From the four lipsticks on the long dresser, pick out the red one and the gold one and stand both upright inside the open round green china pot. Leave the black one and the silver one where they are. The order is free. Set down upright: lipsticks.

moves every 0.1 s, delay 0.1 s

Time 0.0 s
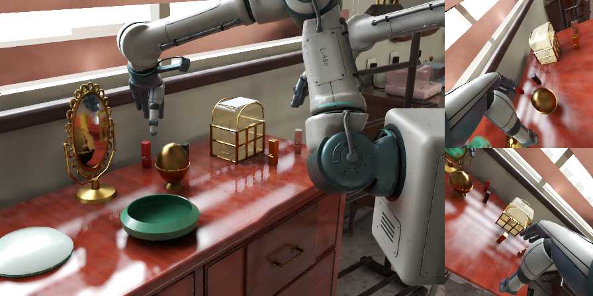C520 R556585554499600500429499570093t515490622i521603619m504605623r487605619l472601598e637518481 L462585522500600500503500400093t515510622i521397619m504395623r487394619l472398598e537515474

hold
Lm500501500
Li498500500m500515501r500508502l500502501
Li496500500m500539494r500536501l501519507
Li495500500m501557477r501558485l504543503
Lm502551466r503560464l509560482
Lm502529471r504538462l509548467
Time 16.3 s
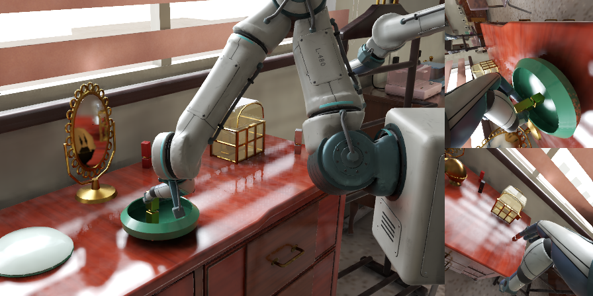C520 R573585554500600500432500573093t515490622i521603619m504605623r487605619l472601598e648514477 L465614482431558544434475429003t516473622i516443621m507467570r492471564l483469556e531515472

Lt501502500i500499500r500499500l500500499
Lt501504500i499497500r499500500l501500500
Lt501505500i499496501r500501500l501500500
Lt500516500i499478501m500499507r500500503l499499504
Lt499517500i499475501m500499506r500501506l499500506
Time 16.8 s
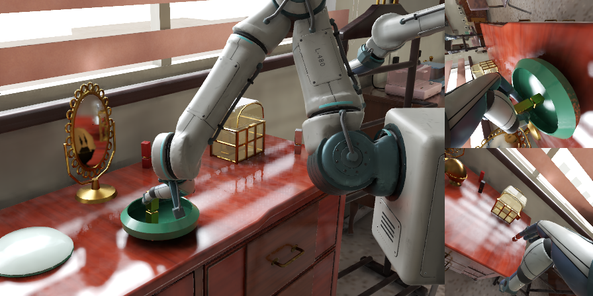C520 R573585554500600499432500573093t515490622i521603619m504605623r487605619l472601598e648514477 L465614482431558543434475429008t516477622i516440622m507467570r492471564l483469556e531516472

Lt499511500m500498511r499498510l500500510
Lm500498506r499498509l500499507
Lm500497505r500499504l500500506
L500498500i500499500m500499503r500499503l500500504
L500488500m500499503r500499502l500499502
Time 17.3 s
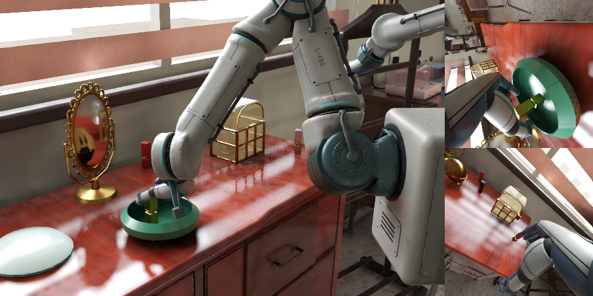C520 R573585554500600500432500573093t515490622i521603619m504605623r487605619l472601598e648514477 L465614482431558543434475429036t516491622i515415623m507465581r492470575l482468566e531515472

L500476500l500499502
L500462501499496497500m499499504l500499502
L499452504498493495500t499500500r500500501
L498451514498491493500m500500502
L496455525498489492500m500500501l500500501
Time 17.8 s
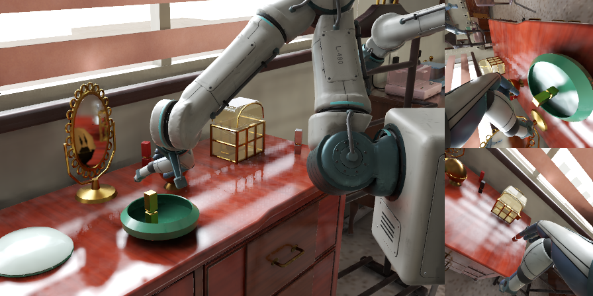C520 R573585554500600500432500573093t515490622i521603619m504605623r487605619l472601598e648514477 L465599483431561539437476426037t515491622i515414623m506464586r492469578l482468570e545514473

L494469539498488491500
L493485549499488491500
L492495555500488491500e510532532
L492500555500489492500e505532529
L492502554500489492500e501530525
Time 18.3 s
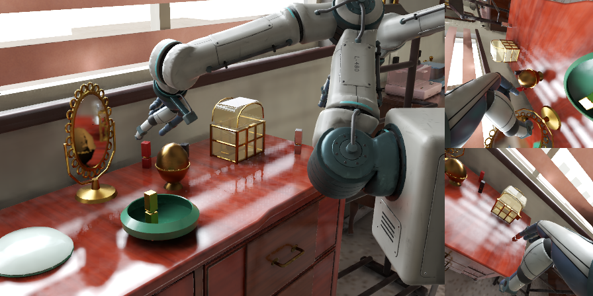C520 R573585554500600500432500573093t515490622i521603619m504605623r487605619l472601598e648514477 L462585503436574522451483415037t515491622i515414623m506464587r492469579l482468570e559526487

L492502555500489491500e497527521
L492503555501489491500e493525518
L492503554502489492500e490523516
L491502554502489492500e486522515
L491502553502490492500e482521513
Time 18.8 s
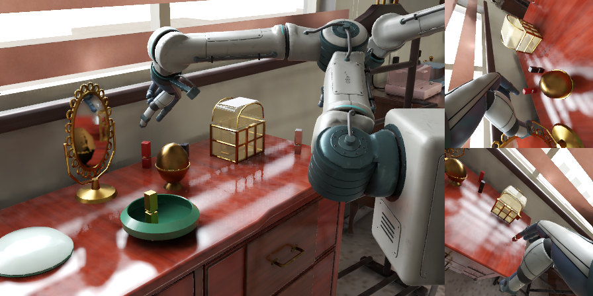C520 R573585554500600500432500573093t515490622i521603619m504605623r487605619l472601598e648514477 L459586533447584509467490406037t515491622i515414623m506464587r492469579l482468570e557541498

L491506553503490492500
L491512549503490492500
L492524539503490492500
L494535526503491493500
L495535512503492494500
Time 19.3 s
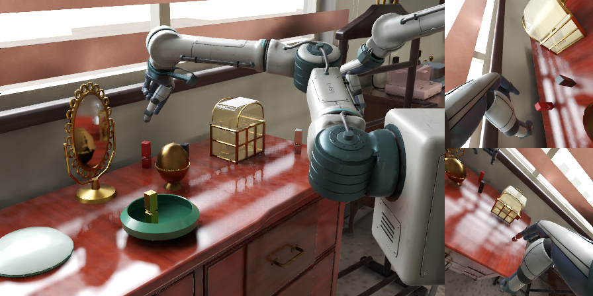C520 R573585554500600500432500573093t515490622i521603619m504605623r487605619l472601598e648514477 L455593559460592503484496401037t515491622i515414623m506464587r492469579l482468570e546552504

L497526503503495496500
L498513499
L499504498501499500500
hold
hold
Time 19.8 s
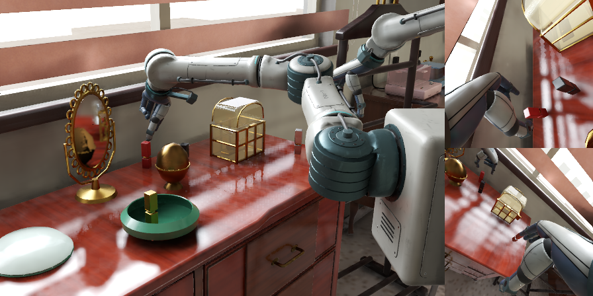C520 R573585554500600500432500573093t515490622i521603619m504605623r487605619l472601598e648514477 L454604562466594503492500400037t515491622i515414623m506464587r492469579l482468570e544558506

L497507500t500494500i500506500
L494514499t500488500i500513500
L491519499i500512500
L491521500i500512500
L492517500t500497500i500511500
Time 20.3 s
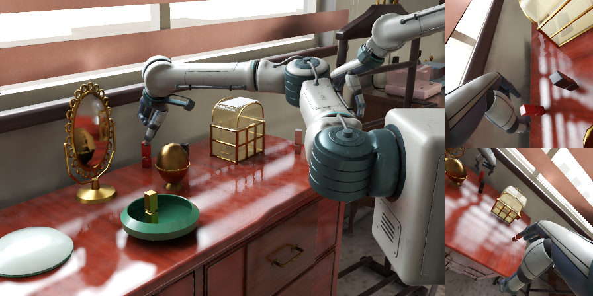C520 R573585554500600500432500573093t515490622i521603619m504605623r487605619l472601598e648514477 L452609562466594502492500400023t515482622i515425623m506464587r492469579l482468570e542560506

L495512500t501497500i501512499
L498506500t500495500i500505500
Lt500489500i500504499
Lt500488500i500503500
Lt500494500i500501500
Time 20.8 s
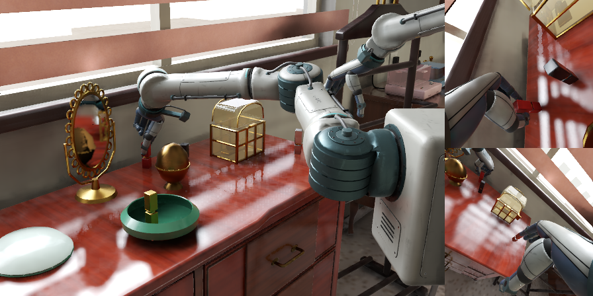C520 R573585554500600500432500573093t515490622i521603619m504605623r487605619l472601598e648514477 L450615562466594503492500400009t515474622i516438622m506464587r492469579l482468570e540562507

Lt501498498i501506499m500501499r500500498l501500499
Lt501493496i502514497m500502496r500501496l501501496
Lt501489495i502516496l502501496
Lt501486495i502512496m500502496r500501496l502501496
Lt501481495i502513496m501502496r500501496l501501496
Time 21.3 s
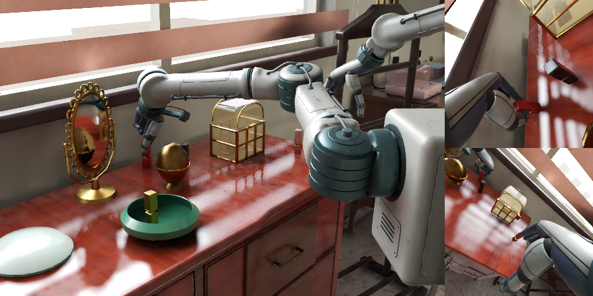C520 R573585554500600499432500573093t515490622i521603619m504605623r487605619l472601598e648514477 L450615562466594503492500400004t515472622i516442622m506465584r492469576l482468568e540562507

Lm501502496r500501496l501501496
L500498500t501483495i502515495m500501496r500501496l501501496
L500489497500501500500t502485495i503517494m500501496r500501496l501500496
L502477493i503517495m500501496r500501496
L504467483500502502500m500501496r500501496l500500498
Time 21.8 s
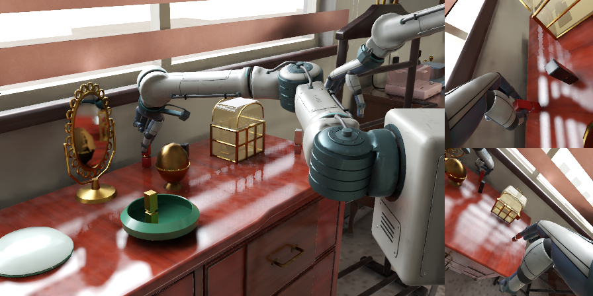C520 R573585554500600499432500573093t515490622i521603619m504605623r487605619l472601598e648515477 L450614562466594503492500400001t515470622i516440622m507467578r492471571l484470561e540561506

L507462473501503503500m500501496r500501496l500500498
L509463465501504503500
L509465460500505503500i502514496m500500497r500500497l500499499e515475491
L509469456500505503500e514476490
L509472454500506502500
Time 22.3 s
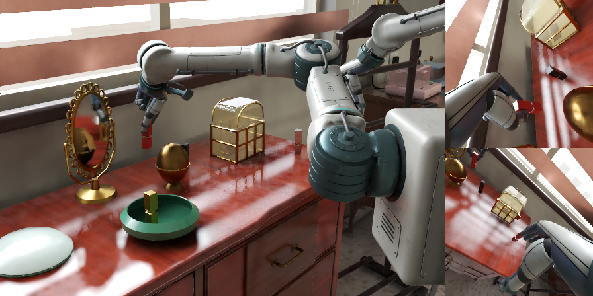C520 R573585554500600499432501573093t515490622i521603619m504605623r487605619l472601598e648514477 L453596549461592506487501401001t515471622i517442622m507469573r492472566l484470557e548549503

L511475453500506501500m500499498r500499498
L512477451499506501500
L513483450499507500500
L515489450499507499500
L518495451498507497500
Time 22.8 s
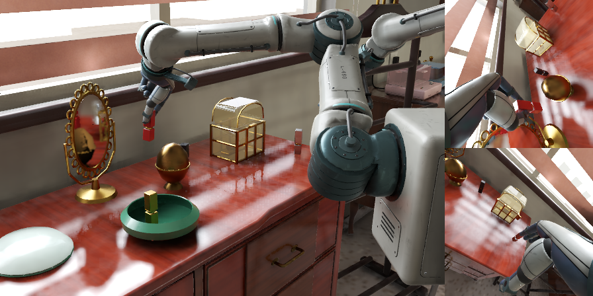C520 R573585554500600499432501573093t515490622i521603619m504605623r487605619l472601598e648514477 L459581521458590512475501403002t515471622i517442622m507468570r492471565l483469556e553533494

L520500450498508497500
L521506451498508497500
L522510451498508496500
L519515453497508496500
L515522454497509496500e485482477
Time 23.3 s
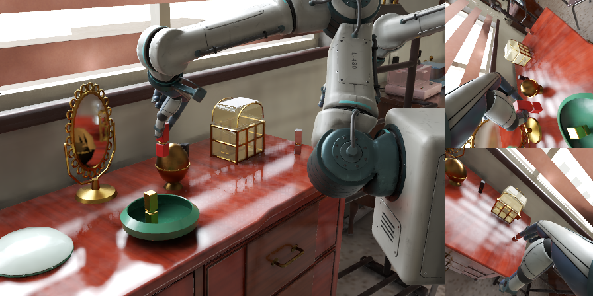C520 R573585554500600499432501573093t515490622i521603619m504605623r487605619l472601598e648514477 L469582497463592515463500407002t515471622i517442622m507468570r492471565l483469556e555519480

L507530459498510497500e472485479
L499534465498510497500e463488481
L496531478498508498500t503483495r499500498e467495488
L497524489499505499500e477500496
L499513496
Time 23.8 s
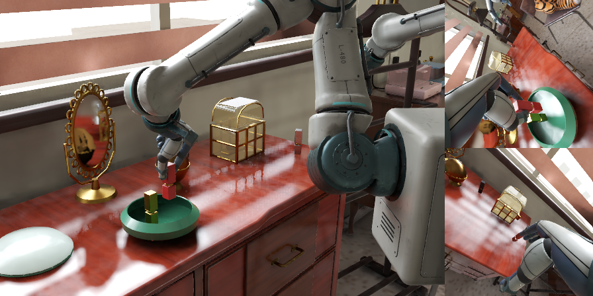C520 R573585554500600500432500573093t515490622i521603619m504605623r487605619l472601598e648514477 L473596476470594518448500415002t515471622i517442622m507468570r492471565l483469556e541512469

hold
hold
hold
L500509500
L500518501
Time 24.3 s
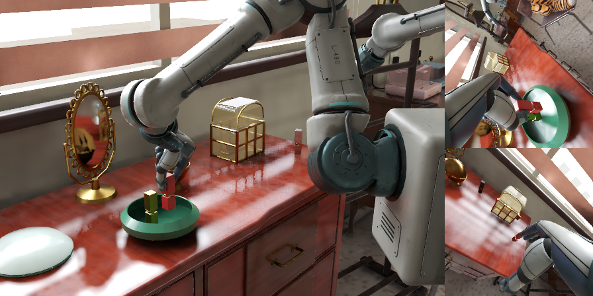C520 R573585554500600500432500573093t515490622i521603619m504605623r487605619l472601598e648514477 L473600474471594519445500416002t516472622i517442622m507468570r492471564l483469556e539512469

L500525501
L500526501
L500522500
L500515500
L501507500
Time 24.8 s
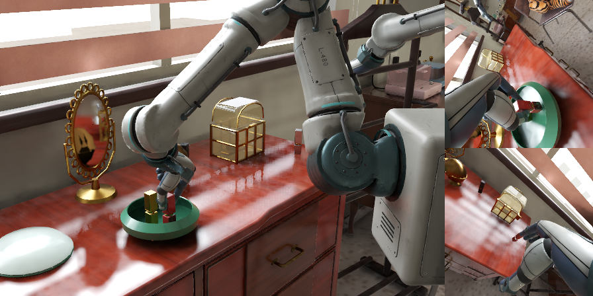C520 R573585554500600500432500573093t515490622i521603619m504605623r487605619l472601598e648514477 L473612475471594519445500416002t516472622i517442622m507468570r492471564l483469556e531515471

L501503500
hold
hold
L499501500
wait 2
L500501500
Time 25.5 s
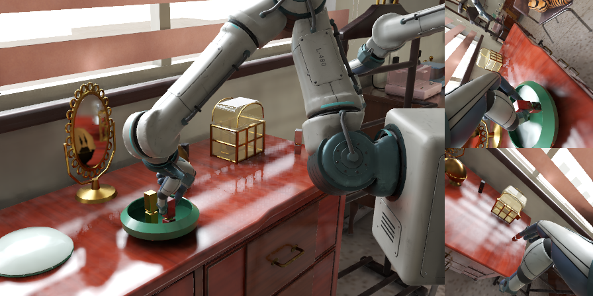C520 R573585554500600500432500573093t515490622i521603619m504605623r487605619l472601598e648514477 L473614474471594519445500416002t516472622i517442622m507468570r492471564l483469556e530515472

L500500500
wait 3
Lt503483494i501512496
Lt501492498i500506499r500500499
Lt500501500i500499500r500500501l499500500
Lt500502500i501498501r499500500l499500500
Lt500504500i500496501r500500499l501500500
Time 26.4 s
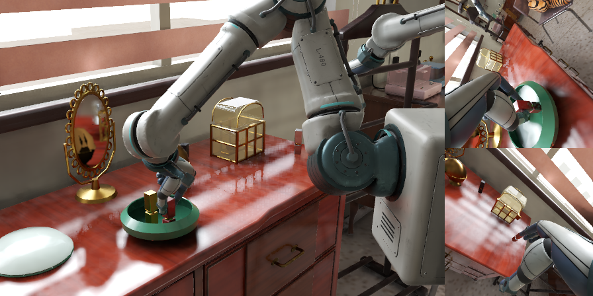C520 R573585554500600500432500573093t515490622i521603619m504605623r487605619l472601598e648514477 L473614474471594519445500416002t516472622i517442622m507468570r492471564l483469556e530515472

Lt500510499i499486501m500499505r500500503l501500502
Lt499519500i498476501m500498509r500499507l501501506
Lt499511500i498481500m500498509r500499505l500500510
Li499490500m500500508r500499503l500500506
Lm500499506r500499503l500499503
